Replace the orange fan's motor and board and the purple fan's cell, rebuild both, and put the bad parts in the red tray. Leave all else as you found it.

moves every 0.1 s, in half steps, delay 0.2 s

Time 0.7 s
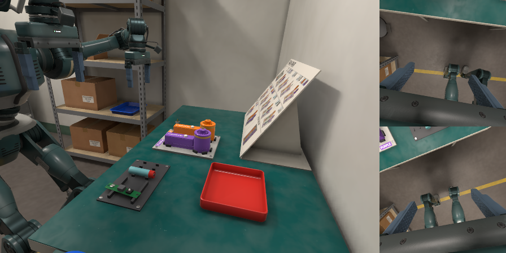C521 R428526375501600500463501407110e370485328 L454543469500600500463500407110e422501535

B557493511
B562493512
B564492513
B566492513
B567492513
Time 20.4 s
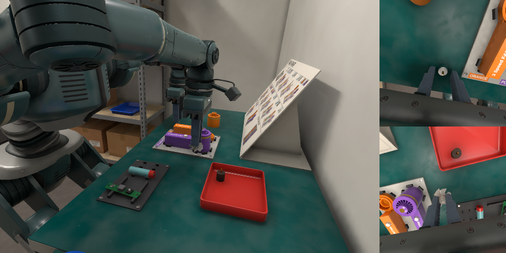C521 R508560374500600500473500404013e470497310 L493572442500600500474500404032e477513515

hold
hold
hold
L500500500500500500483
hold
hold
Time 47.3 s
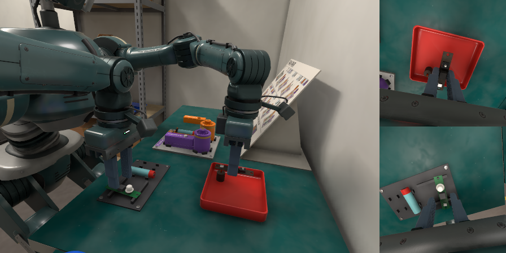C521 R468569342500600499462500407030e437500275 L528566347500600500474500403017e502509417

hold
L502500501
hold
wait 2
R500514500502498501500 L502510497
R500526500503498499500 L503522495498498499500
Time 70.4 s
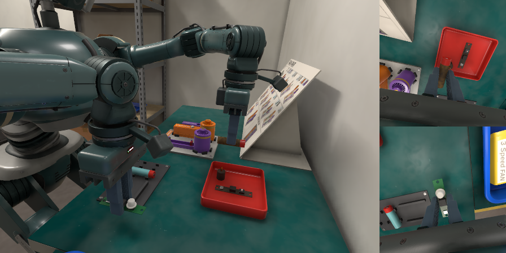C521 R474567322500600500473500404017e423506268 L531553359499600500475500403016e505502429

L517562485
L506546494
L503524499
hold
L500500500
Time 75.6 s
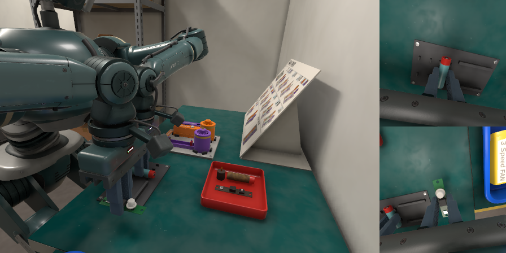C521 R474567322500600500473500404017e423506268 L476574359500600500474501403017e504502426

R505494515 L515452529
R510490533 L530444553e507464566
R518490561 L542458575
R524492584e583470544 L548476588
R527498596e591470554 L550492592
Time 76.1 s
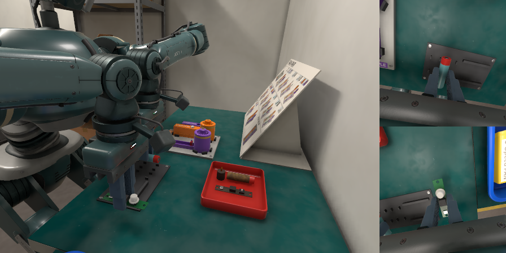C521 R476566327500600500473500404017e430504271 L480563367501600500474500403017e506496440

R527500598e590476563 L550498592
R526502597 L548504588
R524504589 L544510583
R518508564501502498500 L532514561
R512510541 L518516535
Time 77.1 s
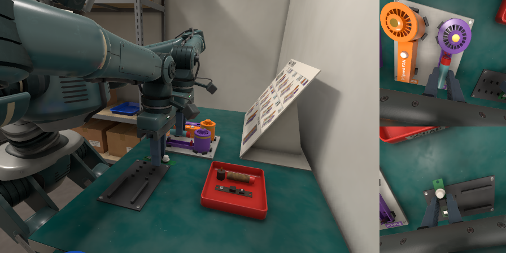C521 R485567360500600500472500404017e458499292 L497564398500600500474500403017e505500472

L499518497
L498522499
L500520500
L500520500
L500520500
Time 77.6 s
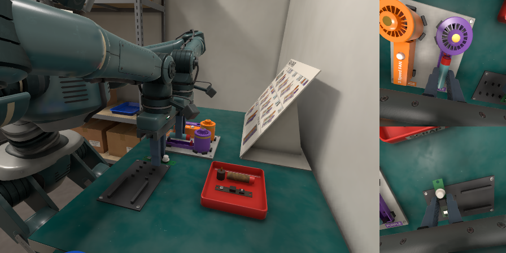C521 R485567360500600500472500404017e458499292 L497568398501600500474500403017e506502472

L500522500
L500524500
L499524502
L499518502
L499516502
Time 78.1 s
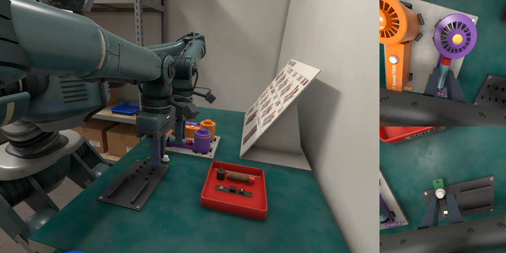C521 R485567360501600500472500404017e458499292 L497572398501600500474500403017e507504471

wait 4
R503500499
hold
hold
hold
L500500500
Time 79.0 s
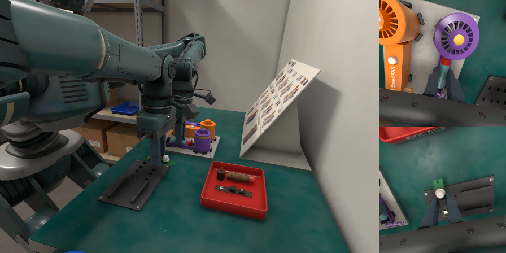C521 R485567360501600500472500404017e458499292 L497572398501600500474500403017e507504471

hold
hold
R500498500
L500502500500500500510
L500502500500500500507
L502502501
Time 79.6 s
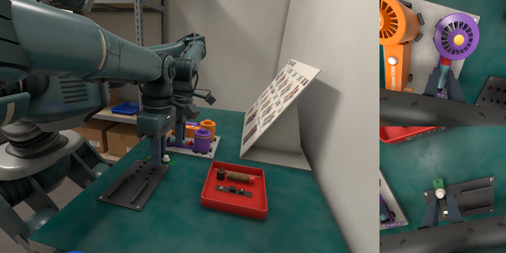C521 R485567360500600500472500404017e458499292 L497572397501600500474500403019e507504471

hold
L500498500
L500488500
R501498506 L502472508
R504494519 L510458528
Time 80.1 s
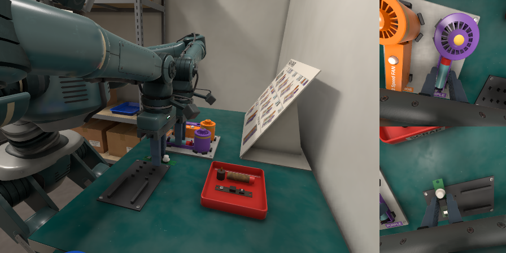C521 R485567360500600500472500404017e458499292 L497571398501600500474500403024e507504471

R512490541 L520456551498500499514
R519490567 L529468578
R525494587 L536484596
R527498598e550496592 L538496603502500501500e448516595
R526502600e544498595 L535506601e446518584
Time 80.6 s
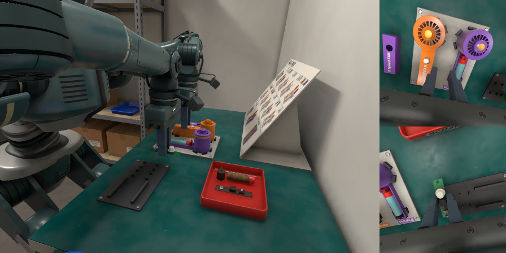C521 R489565374500600500472500404017e466498303 L503562414501600498474499403024e499504489

R525504594500498500500e537504590 L532516594e445524574
R522508581e529512578 L526524581502500501500
R515510557e518510554 L517528551
R510510533e508506531 L509526523
R504506512 L505514508
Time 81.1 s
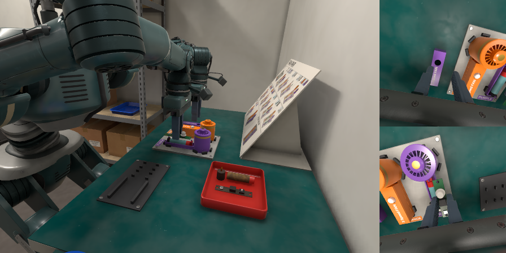C521 R495567396499600499473499404017e475499326 L511567436499600499474499404038e486509507

hold
R500498500
hold
R501502498 L498506499
R503508499502502501500 L497516498503500499500
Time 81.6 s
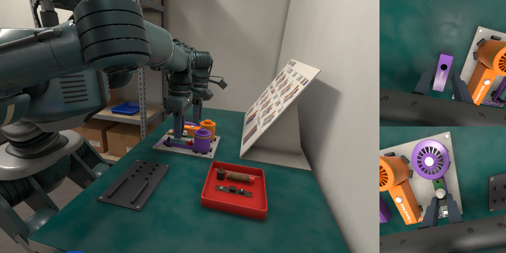C521 R496567398500600500473500404017e476499327 L511568437500600499474499403038e486510508

R503512499 L497526498
R503512499 L498526499
R501510498 L500522500
R500510500 L500514500
R500508500 L500508500
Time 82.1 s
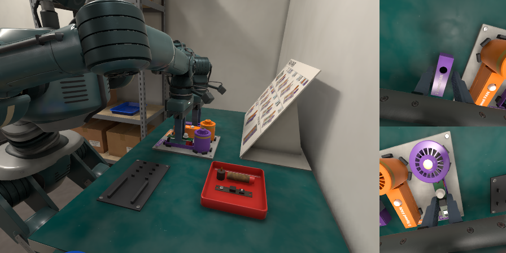C521 R496570398499600500472500404017e476501327 L511574437500600501474501404038e487512507

R500504500
hold
hold
R500502500500500500513 L500500500500500500478
hold
hold
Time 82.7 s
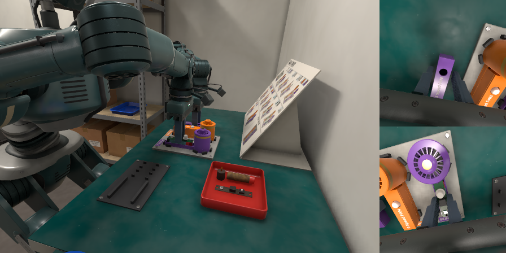C521 R496571398500600500472500404017e476501327 L511575437500600501474501403038e487512507

hold
hold
hold
R500492500 L500494500
R500476500 L501480498
R501452498 L500460496
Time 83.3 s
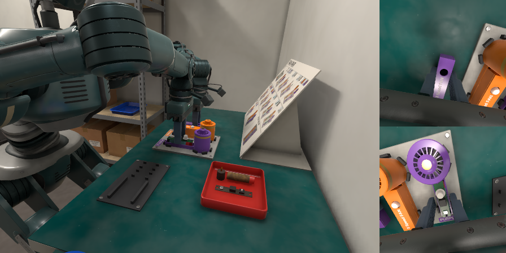C521 R496571398499600500472500404030e476501327 L511575437500600501474501403025e487512507

R500424493 L499436487
R495406482500500500540 L491424473
R489402465500500500540 L484426451e524460466
R485414443500500500540 L478442431e536456447
R479438422499500502540 L476462416e543458433
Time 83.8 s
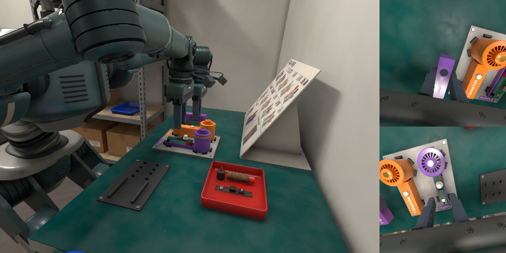C521 R495553395500600501472501404030e472492322 L509560432500600500474501403025e490506503

R474460407499500502540 L473482409e545468422
R472482399500500500540 L471498405e543474414
R472496396500500500540 L470512407e540484416
R471502401499500502540 L472526418e533494419
R475506413499500502540 L479534437497500501500e524502437
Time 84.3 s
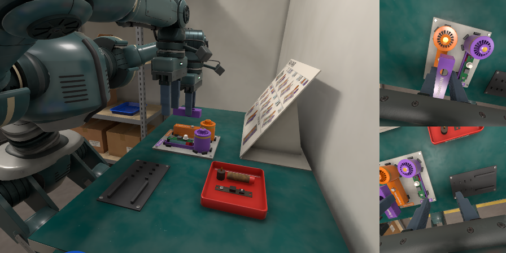C521 R489540372500600501473501404061e460489300 L502554409500600501474501403025e501497481

R482510439500500500535 L488534464
R489510465 L495526485
R495506485 L498514496
L500504500
hold
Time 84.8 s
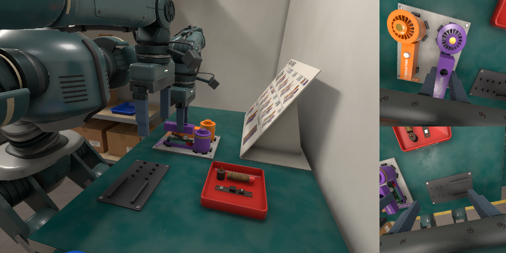C521 R484542355500600501473501404106e451493287 L498561397500600500474500403025e505499472

hold
L503506502500502500500
L505512503
L503522502
L503526499
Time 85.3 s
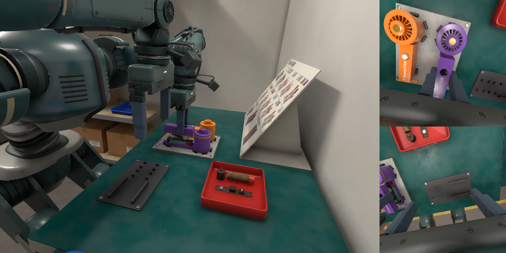C521 R484542355500600501472501404110e451493287 L499563398500600500473500404025e505499472

L501528498
L500526500
L500524500
L500522500
L500522500
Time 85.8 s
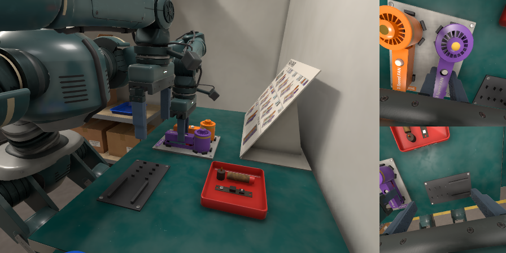C521 R484542355500600501472501404110e451493287 L499570397500600500473500404025e506503471

L501528503
L501528503
L501524503
L501510503
L501496503
L501494503
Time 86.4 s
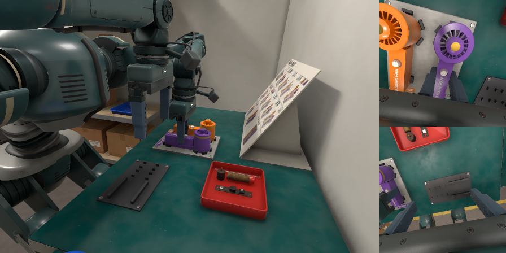C521 R484542355500600501473501404110e451493287 L499570397501600500473500404025e506503471

L501492503
R500498500
hold
hold
hold
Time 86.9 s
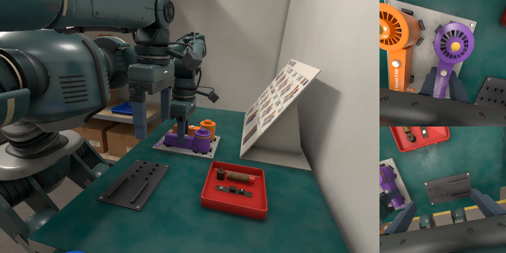C521 R484542355500600501472501404110e451493287 L499570397500600500473500404025e506503471

hold
R499502502
hold
R499500502
hold
hold
L500500500
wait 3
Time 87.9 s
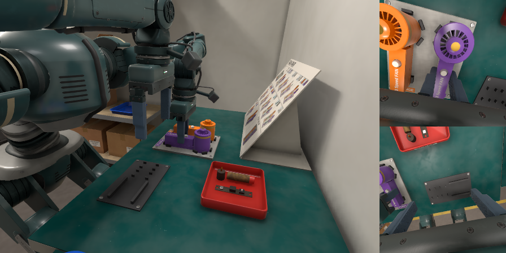C521 R484542355500600501473501404110e451493287 L499570397501600500473501404025e507503471

L499500502500500500513
hold
hold
hold
L501490498
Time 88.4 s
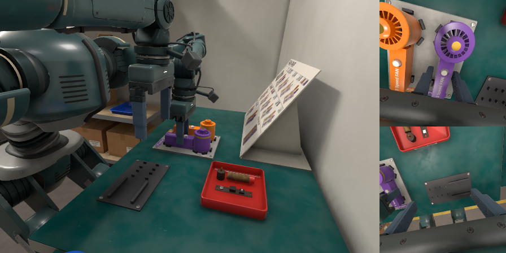C521 R484542355500600501473501404110e451493287 L499570398500600501473501404038e506503471

L502470501
L504446505
L504420512
L508406524500500500540
L513410546500500500540
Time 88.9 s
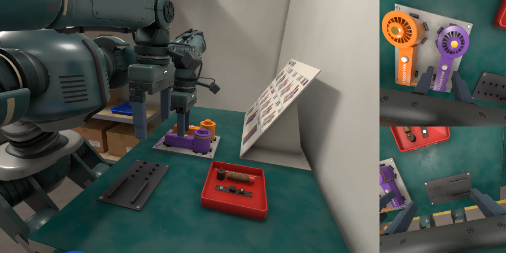C521 R484542355500600501473501404110e451493287 L500559399500600500473500404038e505499473

L518426568500500500540e464478567
L520446587500500500540
L522464599502500501540
L525482606502498501540
L525494606502498501536
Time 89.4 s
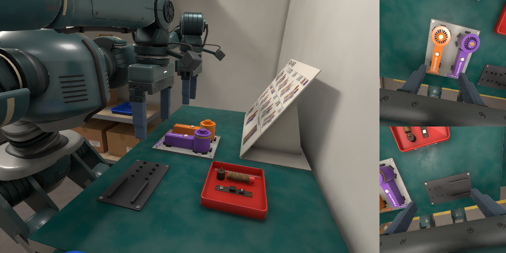C521 R484542355500600501472501404110e451493287 L504541418500600500473500404074e495496492

L526500607
L525502606e440530568
L524504603
L521506590
L517510566
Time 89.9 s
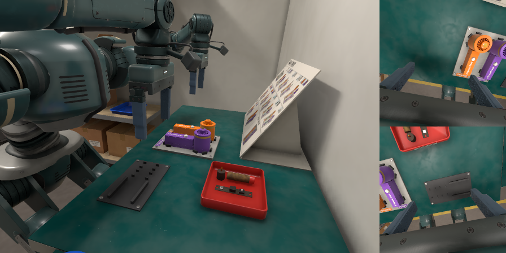C521 R484542355500600501473501404110e451493287 L510540446499600499474499404110e479505512

L510510540
hold
hold
L500500500
hold
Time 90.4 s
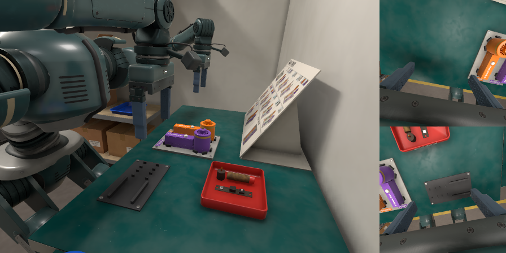C521 R484542355500600501472501404110e451493287 L513542456499600500474500404110e474509517

hold
hold
hold
hold
hold
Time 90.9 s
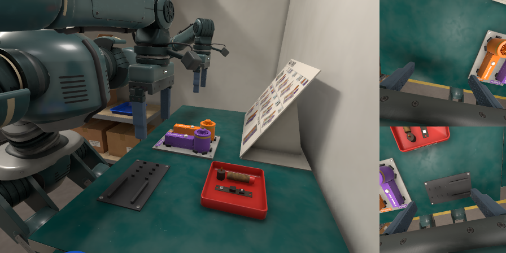C521 R484542355500600501472501404110e451493287 L513542456499600500474500404110e474509517

hold
hold
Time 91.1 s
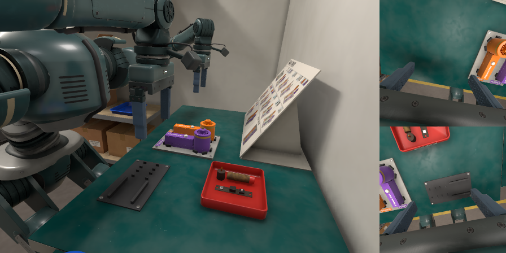C521 R484542355500600501473501404110e451493287 L513542456499600500474500404110e474509517

hold
hold
hold
hold
hold
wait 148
done
